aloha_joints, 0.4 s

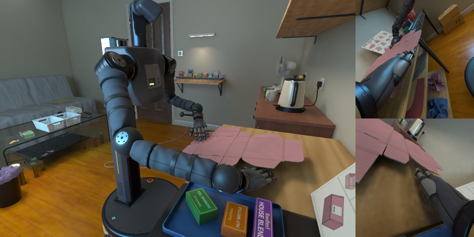R joints 38 31 -29 56 97 -63 -79, 629 -226 713, 16 31 -94, 40 85 35, 30, tips 55 104 74, 27 143 97, 4 154 102, -18 144 98, -40 123 85. L joints -23 39 -13 124 67 -45 -57, 321 134 697, 21 -25 -94, -34 89 -31, 30, tips 55 -104 74, 27 -144 97, 5 -153 102, -17 -144 99, -40 -121 88. Torso joints 620. Base. Camera 631 -800 1154, -41 86 -31, 91 42 -1
[-0.405, 0.684, -0.235, 2.172, 1.175, -0.784, -0.997, 0.31, 0.055, -0.104, 0.074, 0.027, -0.144, 0.097, 0.005, -0.153, 0.102, -0.017, -0.144, 0.099, -0.040, -0.121, 0.088, 0.669, 0.539, -0.512, 0.969, 1.693, -1.091, -1.382, 0.31, 0.055, 0.104, 0.074, 0.027, 0.143, 0.097, 0.004, 0.154, 0.102, -0.018, 0.144, 0.098, -0.040, 0.123, 0.085, 0.620, 0.000, 0.000, 0.000]

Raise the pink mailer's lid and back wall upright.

[-0.309, 0.613, -0.235, 2.245, 1.034, -0.899, -0.778, 0.31, 0.055, -0.103, 0.074, 0.027, -0.144, 0.096, 0.005, -0.152, 0.102, -0.018, -0.146, 0.096, -0.040, -0.123, 0.085, 0.669, 0.533, -0.515, 0.976, 1.686, -1.083, -1.371, 0.31, 0.055, 0.104, 0.075, 0.027, 0.143, 0.097, 0.004, 0.154, 0.102, -0.018, 0.145, 0.098, -0.040, 0.123, 0.085, 0.619, 0.000, 0.000, 0.000]
